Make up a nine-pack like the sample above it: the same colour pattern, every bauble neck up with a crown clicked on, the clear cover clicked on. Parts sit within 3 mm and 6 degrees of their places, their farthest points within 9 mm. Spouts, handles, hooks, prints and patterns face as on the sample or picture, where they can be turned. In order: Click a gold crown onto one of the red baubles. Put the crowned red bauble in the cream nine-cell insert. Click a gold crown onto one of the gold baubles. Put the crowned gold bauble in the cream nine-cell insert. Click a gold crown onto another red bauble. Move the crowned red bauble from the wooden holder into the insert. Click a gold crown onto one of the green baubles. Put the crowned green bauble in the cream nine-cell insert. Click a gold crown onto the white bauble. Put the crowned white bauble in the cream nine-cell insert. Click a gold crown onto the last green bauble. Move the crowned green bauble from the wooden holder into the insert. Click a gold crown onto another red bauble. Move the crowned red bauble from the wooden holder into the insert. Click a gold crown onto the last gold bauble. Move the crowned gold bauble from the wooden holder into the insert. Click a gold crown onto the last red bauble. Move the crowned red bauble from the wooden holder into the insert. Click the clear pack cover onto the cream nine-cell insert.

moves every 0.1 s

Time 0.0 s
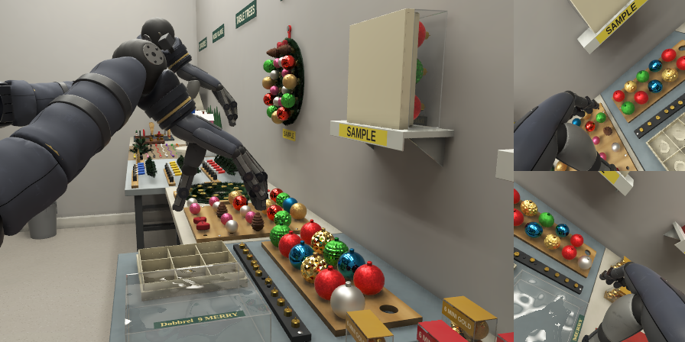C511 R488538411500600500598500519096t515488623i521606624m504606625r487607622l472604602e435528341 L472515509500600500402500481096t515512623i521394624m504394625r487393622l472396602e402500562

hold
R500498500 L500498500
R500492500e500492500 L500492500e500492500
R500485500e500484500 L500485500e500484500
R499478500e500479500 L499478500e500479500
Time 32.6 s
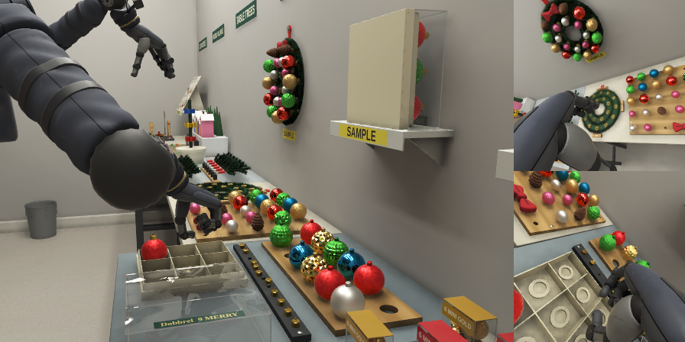C511 R474574473503600502577496563010t517529606i517565608m507543574r490540566l478539560e467520377 L427485570500600500428500430096t515512623i521394624m504394625r487393622l472396602e339470577

R548499477
R548500477499501501500e509466482
R547501477499501501500
R547501477
R545504478500500501500
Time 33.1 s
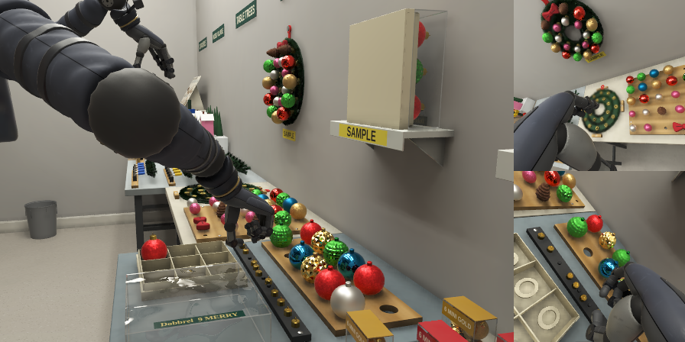C511 R497574462501600500578499563010t517529606i517565608m507543574r490540566l478539560e471503368 L427485570500600500428500430096t515512623i521394624m504394625r487393622l472396602e339470577

R534517483
R521529490
R508530496499500500500
R502523499
R499512500
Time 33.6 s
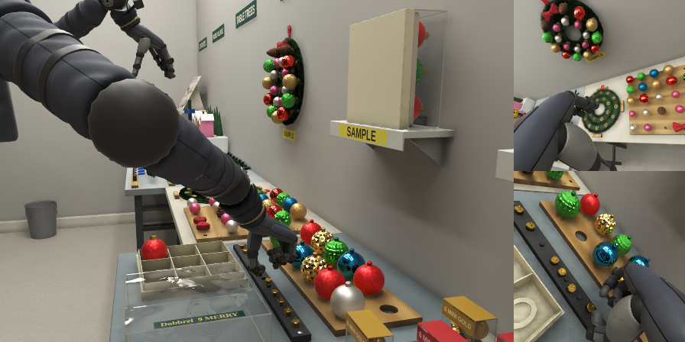C511 R508587457500600500578500563010t517529606i517565608m507543574r490540566l478539560e470506369 L427485570500600500428500430096t515512623i521394624m504394625r487393622l472396602e339470577

R499504500
hold
hold
R500507500500504500500
R500513500500507500500
R500514500500505500500
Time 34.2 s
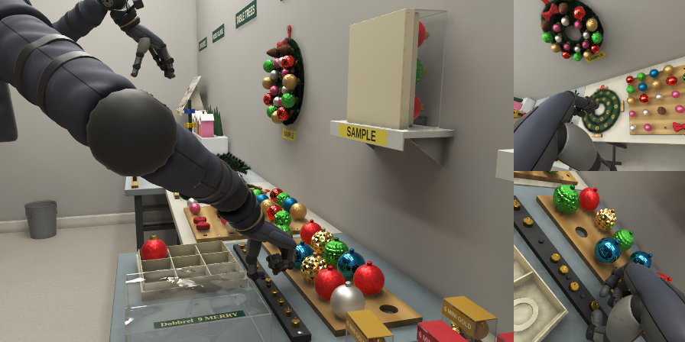C511 R508590457500600500581500559010t517529606i517565608m507543574r490540566l478539560e469510370 L427485570500600500428500430096t515512623i521394624m504394625r487393622l472396602e339470577

R500511500
R500506500
hold
hold
Rt500504500i500496500
Rt500505500i501495500
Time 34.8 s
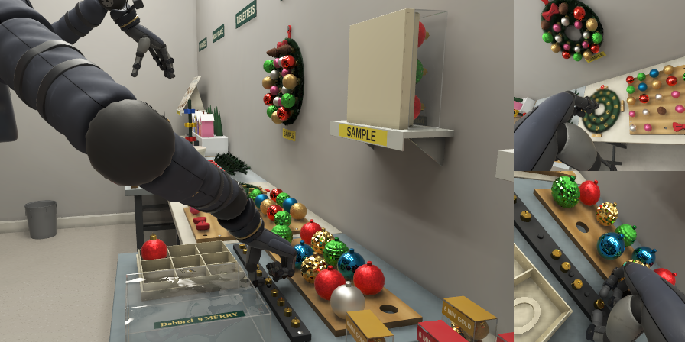C511 R508593457500600500582500557009t517529606i518564608m507543574r490540566l478539560e468512371 L427485570500600500428500430096t515512623i521394624m504394625r487393622l472396602e339470577

Ri501495500
Ri501495500
Rt500502500i500495500
Rt500498499i500499499
Rt500500499i500499499m500500498r500500498l501501498
